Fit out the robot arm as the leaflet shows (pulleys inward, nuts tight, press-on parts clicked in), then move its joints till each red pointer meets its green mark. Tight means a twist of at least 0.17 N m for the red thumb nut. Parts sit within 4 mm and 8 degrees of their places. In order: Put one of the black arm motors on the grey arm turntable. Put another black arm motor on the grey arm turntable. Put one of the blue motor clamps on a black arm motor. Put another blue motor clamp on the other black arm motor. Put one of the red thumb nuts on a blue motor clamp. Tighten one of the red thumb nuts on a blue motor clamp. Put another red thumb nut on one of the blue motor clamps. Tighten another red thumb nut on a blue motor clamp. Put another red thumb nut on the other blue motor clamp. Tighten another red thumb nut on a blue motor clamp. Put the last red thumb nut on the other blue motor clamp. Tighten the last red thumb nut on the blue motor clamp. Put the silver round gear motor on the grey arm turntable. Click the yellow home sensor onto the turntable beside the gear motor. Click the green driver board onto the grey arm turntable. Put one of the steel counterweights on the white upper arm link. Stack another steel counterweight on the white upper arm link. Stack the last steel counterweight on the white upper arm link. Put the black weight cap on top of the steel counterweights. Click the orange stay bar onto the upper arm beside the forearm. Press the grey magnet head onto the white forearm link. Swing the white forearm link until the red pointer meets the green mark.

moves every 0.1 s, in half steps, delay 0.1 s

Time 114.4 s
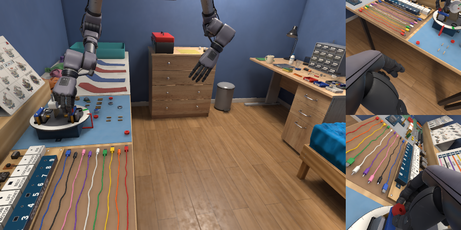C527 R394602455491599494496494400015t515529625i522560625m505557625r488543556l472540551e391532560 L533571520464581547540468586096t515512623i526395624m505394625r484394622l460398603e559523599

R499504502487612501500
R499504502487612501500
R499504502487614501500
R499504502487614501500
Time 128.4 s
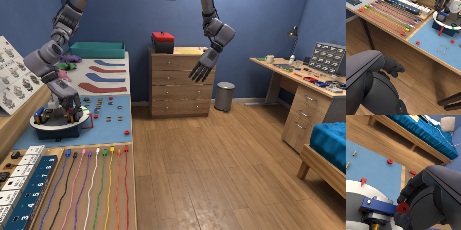C527 R393603457494600499599506485015t516534623i522563624m505566625r489540564l473537557e370525533 L533571520464581547540468586096t515512623i526395624m505394625r484394622l460398603e559523599

R503500500487608498500r500500497l500500498
R501498498486604499500t501518493r500500497l500500498
R501498498486602499500t500518493r500501497l500501498
R500500497487598501500
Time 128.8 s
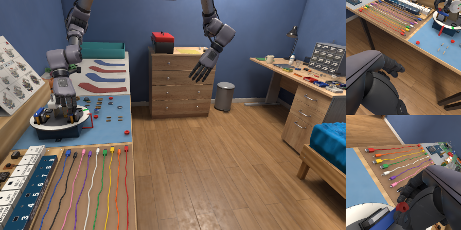C527 R394603457493600496548500413015t517535623i522564624m505566625r489540559l473538554e375526553 L533571520464581547540468586096t515512623i526395624m505394625r484394622l460398603e559523599

R500498497489596502500i499492498m500485494r500501498l500501498
R500498497489594502500
R497500498489598502500
R497498498489608502500t499517494i499491497m500485493r500501499l500501499
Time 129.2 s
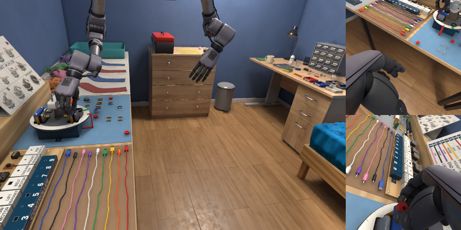C527 R395603456491599495477493403015t517536623i522565624m505566626r488541557l473539552e397534560 L533571520464581547540468586096t515512623i526395624m505394625r484394622l460398603e559523599

R496498499489612502500
R493498500488614503500
R492498501489616502500
R490498503489616502500
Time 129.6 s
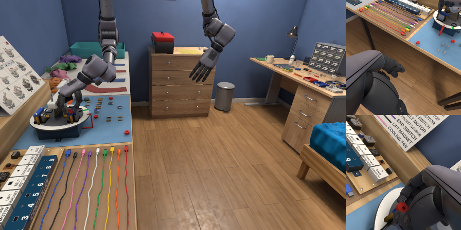C527 R395603455488599496412487455015t517535623i522564624m505566626r488542556l472540551e416540551 L533571519464581547540468586096t515512623i526395624m505394625r484394622l460398603e559523599

R491498506492614501500
R491498506493616500500t498518493m500487494r500501499l500501499
R491498508494606501500t499509497i500497499m500494497
R493498510496592499500t500501500i500501500m500501500r500499500l500499500
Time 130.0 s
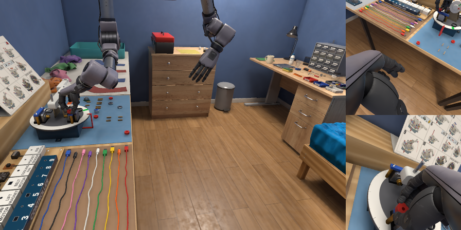C527 R394603454487599498408489538015t516534623i522563624m505564625r488543556l472540551e423541528 L533571519464581547540468586096t515512623i526395624m505394625r484394622l460398603e559523599

R496498509498564499500t501501500r500499501l500499501
R497500508502528501500t501502499i500502500m500502500
R496502505503506500500t500503499i500502500m500502500
Rt500503499i500503500m500503500
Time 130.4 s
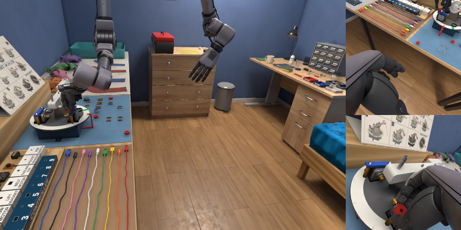C527 R394602455486599501429490570021t517529624i522564624m505566625r488542556l472539552e421540516 L533571519464581547540468586096t515512623i526395624m505394625r484394622l460398603e559523599

Rt500502499m500503500
R499500502503478500500i500501500
R500498500506446499500t500504498i500499500
R503500502508416499500
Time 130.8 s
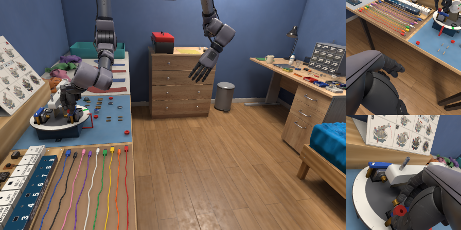C527 R393602455486599501421489561025t517528624i522567624m505569625r488542556l472539552e421540517 L533571519464581547540468586096t515512623i526395624m505394625r484394622l460398603e559523599

R503500502510396500500t500504498
R501502506512388501500t499504499
R499502504513382502500
R499502504510382503500
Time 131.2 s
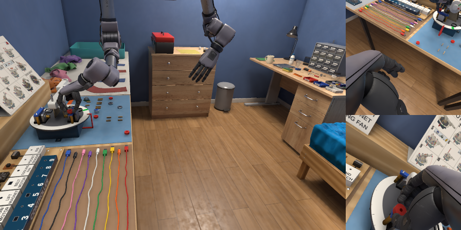C527 R394602455486599499402486488022t518530623i522565624m505569625r488542556l472539552e422541536 L533571520464581547540468586096t515512623i526395624m505394625r484394622l460398603e559523598

R499502504510380500500t498503500
R498500506510382500500
R496500505510382500500
R498500503510386500500t498502500i500499500
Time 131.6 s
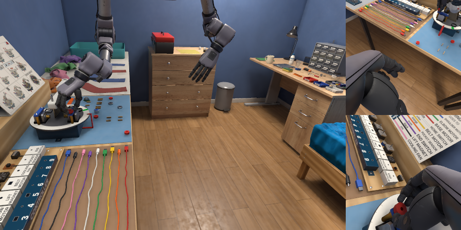C527 R394602456488599496447490416021t517531623i522566624m505569625r488542556l472539552e411538556 L533571520464581547540468586096t515512623i526395624m505394625r484394622l460398603e559523598

R499498502507392500500t499501500i500498500
R497496500507398500500t499500500
R497496500508400499500
R497496500508402499500i500497499
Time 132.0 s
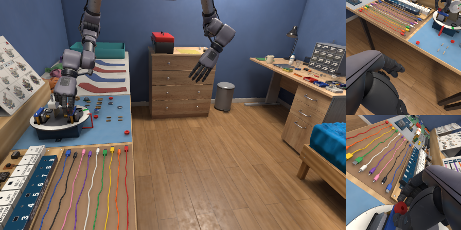C527 R394603456490599495515496401021t516532623i522567625m505569625r488542556l472539552e389531560 L533571520464581547540468586096t515512623i526395624m505394625r484394622l460398603e559523599

R499498502510398500500i500497499
R498496499511396498500t499497501i500501501r500499505l500499504
R500496500512392497500t499496501i500502501m500496500r500498510l501498508
R498496499511388498500i500503501
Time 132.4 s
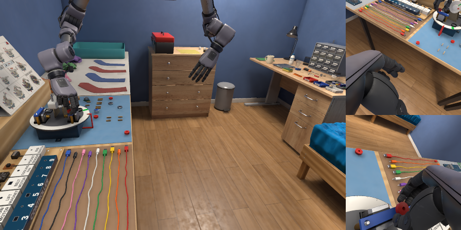C527 R393603457492600496584505446023t515530624i522567625m505569625r488541559l473539554e370524547 L533571520464581547540468586096t515512623i526395624m505394625r484394622l460398603e559523599

R500496497511392498500t500504499i500498499m500498499r500499505
R501500498511408498500t501514496i499492498m500495497r500500498l500501499
R503502500505464496500t503523492i499488497m500491496l500500497
R503500500498532496500t502521492i499490497m500490496r500500497
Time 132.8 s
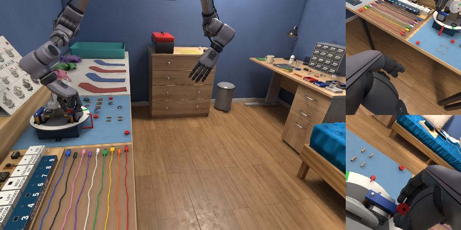C527 R393603456494600499599506513018t515532623i522564624m505566624r489540564l473538558e373527528 L533571519464581547540468586096t515512623i526395624m505394625r484394622l460398603e559523599

R503500502491580499500t502522492r500500497l500500498
R504500501488604499500t502520493m500490497l500500498
R504500498487610498500i499492498m500489497r500500497l500500498
R504500498487606498500m500488496r500500497l500500498
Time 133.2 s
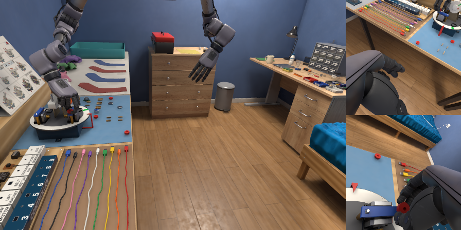C527 R393603457493600498588505453015t515535623i522563624m505567624r489540561l473538555e368524539 L533571520464581547540468586096t515512623i526395624m505394625r484394622l460398603e559523599

R502500497487604498500
R502500497486600499500t502520493i499490497m500487495r500501497l500501498
R501500498487598501500
R501500498489596502500
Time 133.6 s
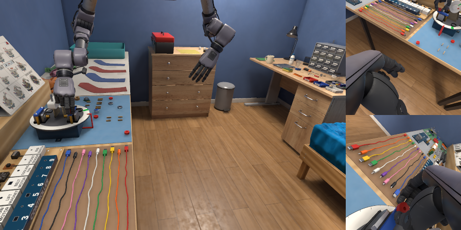C527 R394603456492600496538499407015t515535623i522563624m505567625r489540558l473538554e381529557 L533571520464581547540468586096t515512623i526395624m505394625r484394622l460398603e559523599

R500500497489600502500i499489497m500485494r500501499l500501498
R498500499489606502500
R496500499487610501500
R494500501489614502500t501517493i499488496r500501499l500501499
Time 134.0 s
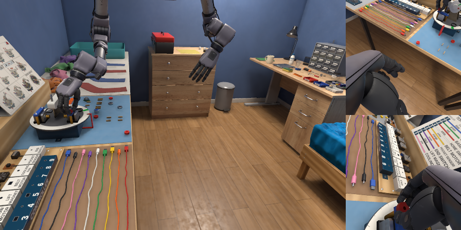C527 R395603456490599495463492407015t516536623i522564625m505567625r488542556l472539551e403536559 L533571520464581547540468586096t515512623i526395624m505394625r484394622l460398603e559523599

R493498502489614502500
R492498504489616502500t500516494m500486494l500501500
R491498506490616503500
R492498507492616501500t499517494
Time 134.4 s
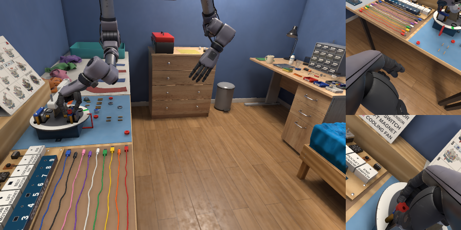C527 R395603454488599496403487479015t517535623i522564625m505566625r488543555l472540551e420541545 L533571519464581547540468586096t515512623i526395624m505394625r484394622l460398603e559523599

R491498508493616500500t499515495i499491497m500490496
R493498510494606501500t500507498i500497499m500496499
R494498508497588500500t501501499i500502500m500501500
R494498508500554500500t501501499m500502500
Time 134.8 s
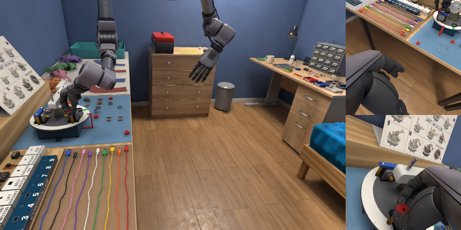C527 R394603454487599499414489550016t516533624i522562625m505565625r488543555l472540551e423541522 L533571519464581547540468586096t515512623i526395624m505394625r484394622l460398603e559523599

R495500506501522498500t500502499i500502500
Rt500503499i500502500m500503500
Rt500502499i500503500m500503500
R499502502503496500500i500503500
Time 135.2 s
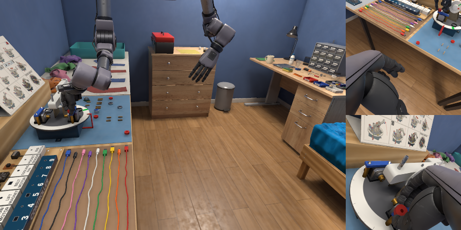C527 R393603455487599501429490570023t516528624i522565625m505568625r488543555l472540551e421540516 L533571520464581547540468586096t515512623i526395624m505394625r484394622l460398603e559523599

R499500502504474501500t501503499m500501500
R502496501507442500500t501504499
R503498502509418501500
R503500502510400500500t500504499
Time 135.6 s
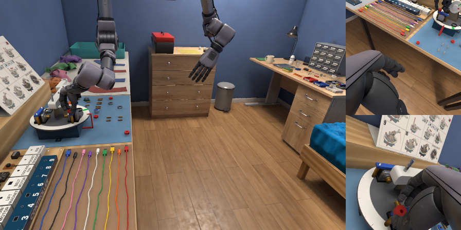C527 R394602455486599501412487546025t518528624i522568625m505569625r488543555l472540551e422540521 L533571519464581547540468586096t515512623i526395624m505394625r484394622l460398603e559523598

R500500503510392500500t499504499
R499500504510392503500
R499502504510392503500
R499502504512390501500t498503499
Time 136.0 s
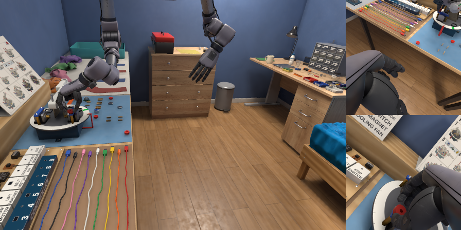C527 R394602455485599498406486468023t518530623i522568625m505569625r488543555l472540551e421541541 L533571519464581547540468586096t515512623i526395624m505394625r484394622l460398603e559523599

R499500504510390500500
R499500504510388500500
R496500505510394500500t497502500
R496498502508396499500
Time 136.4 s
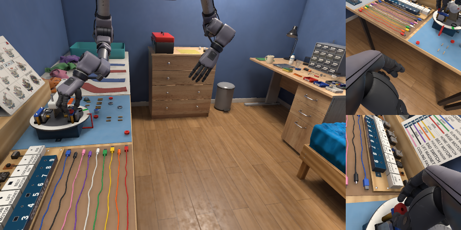C527 R395602456487599496459491409022t518532623i522568625m505569625r488543555l472540551e408537558 L533571520464581547540468586096t515512623i526395624m505394625r484394622l460398603e559523598

R494496501508394499500
R496496499510396500500t498500500
R498496499510402500500
R501498498510402497500
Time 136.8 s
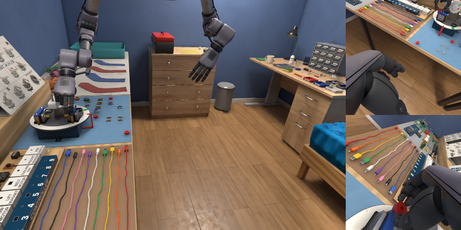C527 R394603456490599495534499406022t515532623i522568625m505569625r488543555l472540551e386530559 L533571520464581547540468586096t515512623i526395624m505394625r484394622l460398603e559523599

R498496499511398498500
R497496498511394498500t501499500
R500496497512390497500
R501494496512390497500t501498500r500500501
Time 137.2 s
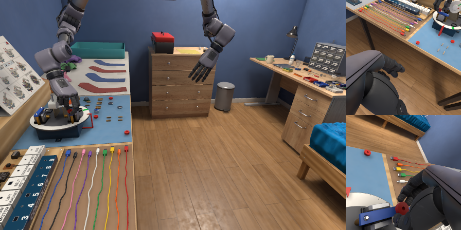C527 R393603457492600497590506456023t516531623i522568625m505569625r488543555l472540551e369524544 L533571520464581547540468586096t515512623i526395624m505394625r484394622l460398603e559523599

R500494497513390499500t499498501m500497500r500497511l501497509
R500496497513390499500t499500501i500497500m500495500
R502498497513396499500m500495500
R502502497513408499500t500503501i500497501m500501500
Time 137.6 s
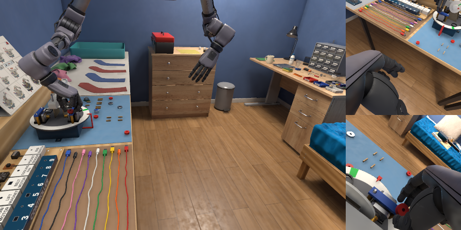C527 R393602456493600499593507536022t515530624i522566625m505567625r489540565l473537559e376529524 L533571520464581547540468586096t515512623i526395624m505394625r484394622l460398603e559523599

R501502498510442500500i500497501m500502500
R503500500500506500500t500498500i500496500
R502502501493558500500t500507498i500498499m500494499r500500499l500500499
R500502503491588499500t501516495i500494498m500489497r500500497l500500497
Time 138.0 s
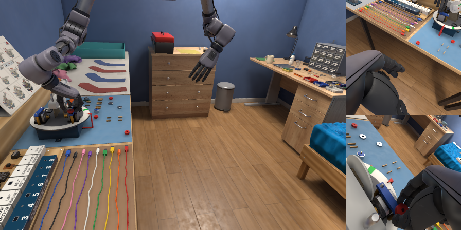C527 R393603456493600501584506554021t516529625i522563625m505568625r489540566l473537560e386532515 L533571519464581547540468586096t515512623i526395624m505394625r484394622l460398603e559523599

R503500500490604497500t502523492i499492497m500487496
R503498500487608498500t502520493r500500497
R503498500485610497500i499491497r500500497l500500498
R503498500485606497500t501517494i499492497l500500498
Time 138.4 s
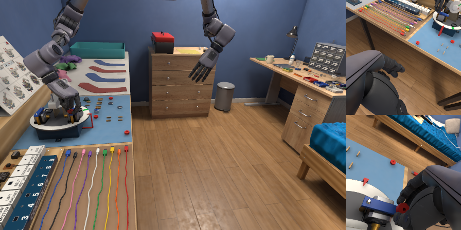C527 R394603457493600499598507479015t516533624i522562625m505565625r489540563l473537557e371526532 L533571520464581547540468586096t515512623i526395624m505394625r484394622l460398603e559523599

R502498497484606498500t501516495r500500497l500500498
R502498497486604499500t501515495i499493498m500489496r500500497l500500498
R500498497486598499500t501514495l500501498
R500498497487596501500m500490496r500501498l500501498
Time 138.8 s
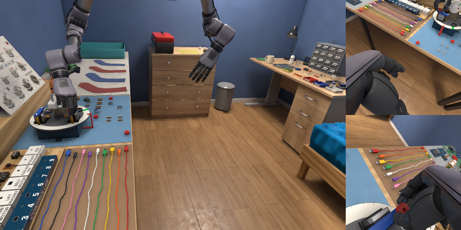C527 R394603457493600497561502421015t515533624i522562624m505565626r489540559l473537555e374526551 L533571520464581547540468586096t515512623i526395624m505394625r484394622l460398603e559523599

R501498498487598501500t500512496i499493498r500501498l500501498
R500498497489600502500t500511497
R500498497489602502500t500510497r500501499l500501499
R498498499488606503500l500501499
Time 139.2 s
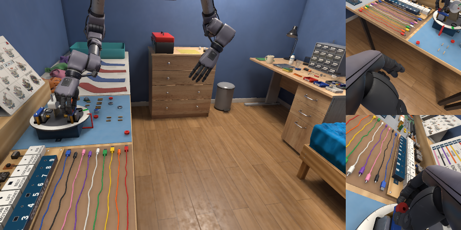C527 R395603456491599496481494402015t516534624i522563625m505566626r488541557l473539552e396534560 L533571520464581547540468586096t515512623i526395624m505394625r484394622l460398603e559523599

R496498499488606503500
R496498499489608502500i499493498r500502499l500501499
R494498501489608502500t500510497
R493496502490606503500
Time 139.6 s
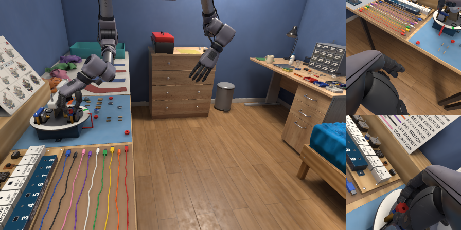C527 R395603455488599496416488447015t516534624i522563625m505565626r488543556l472540551e415539552 L533571519464581547540468586096t515512623i526395624m505394625r484394622l460398603e559523599

R495496504492606501500t499510497
R495498504492608501500
R496498505492608501500t498509497i500495498m500493496
R496498505493598500500t499504499i500498499m500498499
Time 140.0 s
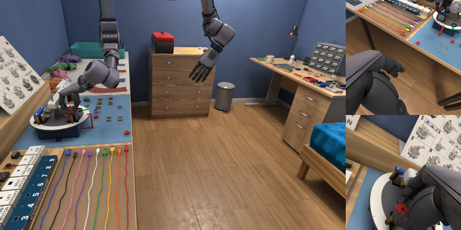C527 R394603455486599498404487526016t517532624i522562625m505564626r488543556l472540551e423541532 L533571519464581547540468586096t515512623i526395624m505394625r484394622l460398603e559523599

R496498505496580499500t500501500i500501500m500501500
R496498505498550499500t501501500i500502501
R498498503500520500500t501501499m500502500
Ri500502500m500502500
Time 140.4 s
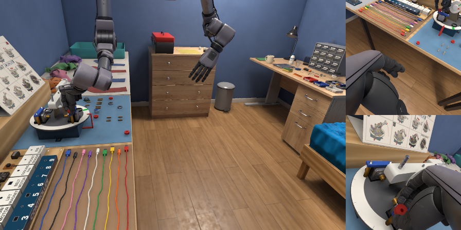C527 R394603455487599501429489569020t516529625i522563625m505565626r488543556l472540551e421540516 L533571519464581547540468586096t515512623i526395624m505394625r484394622l460398603e559523599

Rt500501499i500503500m500503500
Rt500500499i500505499m500505500
R500500500i500504500
R500500500500498500500
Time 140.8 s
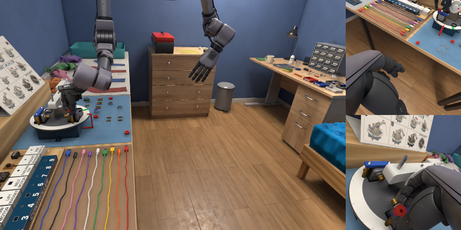C527 R393603456486599502429489570025t516527624i522566625m505568626r488543556l472540551e421540516 L533571520464581547540468586096t515512623i526395624m505394625r484394622l460398603e559523599

R501498498501474498500
R502496497504442498500t501501500
R503498500507416500500t500499500m500499500r500499502l500499502
R503498500509402501500t499498501r500499505l501498505
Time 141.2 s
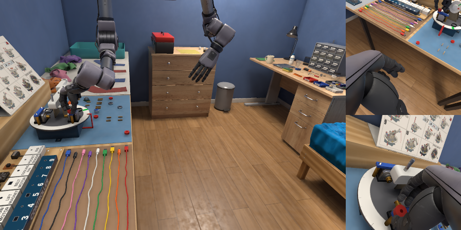C527 R394602455487599500412488545027t517527624i522569625m505570625r488543556l472540551e422540521 L533571520464581547540468586096t515512623i526395624m505394625r484394622l460398603e559523598

R502500501510396503500r500499505l501498506
R502500501510390503500r500499505l500499505
R503500502509390501500t499499500r500499505l500500504
R500500503507390500500r500499504
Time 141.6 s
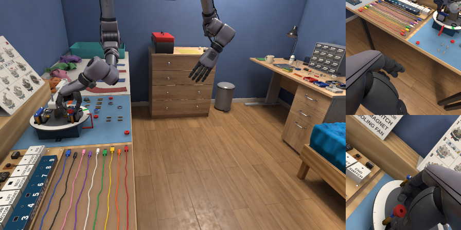C527 R394602455486599499403486478029t516525624i522569625m505570625r488542561l473538557e421541541 L533571520464581547540468586096t515512623i526395624m505394625r484394622l460398603e559523598

R500500503507392500500r500499503l500500502
R500498503509390502500r500499502
R500498503509394501500m500499500
R499498502508396499500
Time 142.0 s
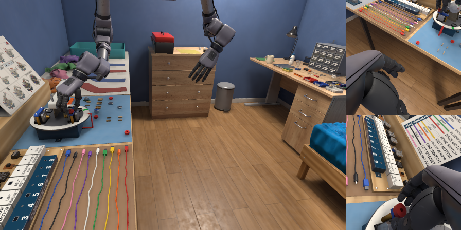C527 R394602456488599495460491409030t515525624i522569625m505569625r489540566l473538560e407537558 L533571520464581547540468586096t515512623i526395624m505394625r484394622l460398603e559523598

R499498502508398499500
R498496499508400499500
R498498499510400500500
R498498499510400500500
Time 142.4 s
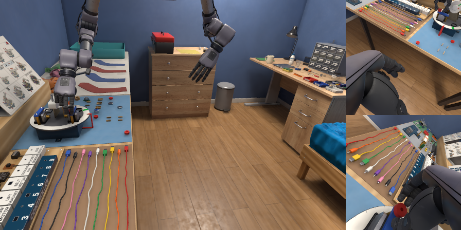C527 R394603456491599495534498406029t515525624i522569625m505569625r489540566l473538560e386530559 L533571520464581547540468586096t515512623i526395624m505394625r484394622l460398603e559523599

R501496498511400498500
R500496500511396498500
R498496499511392498500
R498496499513392499500
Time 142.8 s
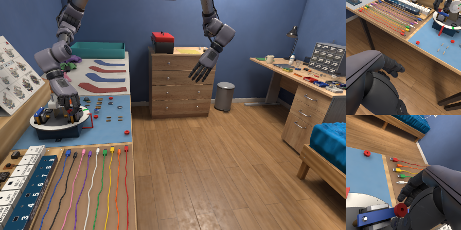C527 R394603456492600496586504448029t515525624i522569625m505569625r489540566l473538560e369524544 L533571520464581547540468586096t515512623i526395624m505394625r484394622l460398603e559523599

R500496497513390499500t500502500i500497500m500497500
R500498497514394501500t500505500i500495500m500495500
R500500497514396501500m500495500
R502500497512410501500t500504500i500495500m500495500
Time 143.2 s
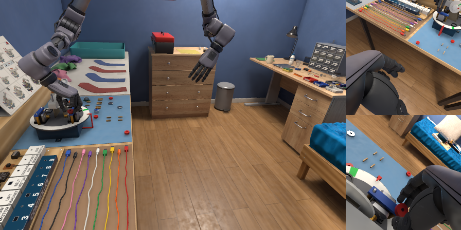C527 R393602456494600498593506536023t515527624i522565625m505565626r489540566l473538560e376529523 L533571520464581547540468586096t515512623i526395624m505394625r484394622l460398603e559523599

R501502498509440501500t500504500m500499500
R500502500502506501500t500507498i500496499m500497498r500500499l500500499
R499502502494560501500t501516495i499492497m500493497r500500497l500500497
R499502504491592499500t502520493i499490496m500490496
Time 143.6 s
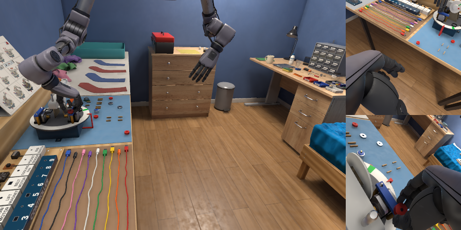C527 R394603456494600500580505560019t515529624i522564626m505563625r489540566l473538559e386532514 L533571519464581547540468586096t515512623i526395624m505394625r484394622l460398603e559523599

R500500503490604497500t503518494r500500497
R502500501490606497500t504519494i499490497m500490496r500500497l500500498
R502500501488610496500i499489497l500500498
R502500501487608498500r500500497l500500498
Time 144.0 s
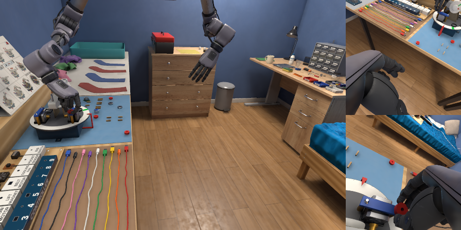C527 R394603456493600498598506480016t514531624i522563625m505562625r489540561l473538556e371526532 L533571520464581547540468586096t515512623i526395624m505394625r484394622l460398603e559523599

R502500501487608498500t503518494r500501497l500500498
R503500500487602498500t502517495i499489497m500491497l500501498
R503500500487602498500t502516495i499490497m500492497r500501497l500501498
R503500500487596498500t502515495r500501498l500501498
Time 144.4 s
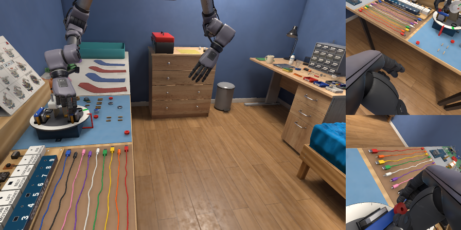C527 R394603456492600496554501416016t515531624i522563625m505562625r488541558l473538553e374526551 L533571520464581547540468586096t515512623i526395624m505394625r484394622l460398603e559523599

R503500500487596501500t502513496i499491497m500493497l500501498
R502500497489596502500r500501499
R502500497487600501500t502512497r500501499l500501499
R502500497487604501500i499492498
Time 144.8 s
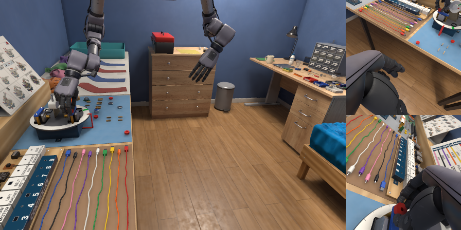C527 R394603456490599495484494401017t515531624i522563625m505562626r488542556l472540551e395533560 L533571520464581547540468586096t515512623i526395624m505394625r484394622l460398603e559523599

R501500496487608501500
R501500496487610501500
R501498496489612502500
R498498496489608502500m500494497
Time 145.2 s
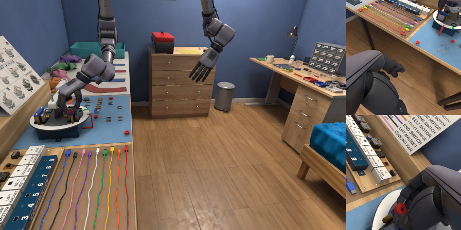C527 R394603456488599496417488445017t515531624i522564626m505562626r488543556l472540551e414539553 L533571520464581547540468586096t515512623i526395624m505394625r484394622l460398603e559523599

R498498496490608500500t503511497
R498498496490610500500m500495497
R497498498490608500500t502510498i499494498m500495498
R497498498492598501500t501504499i500497499m500498499
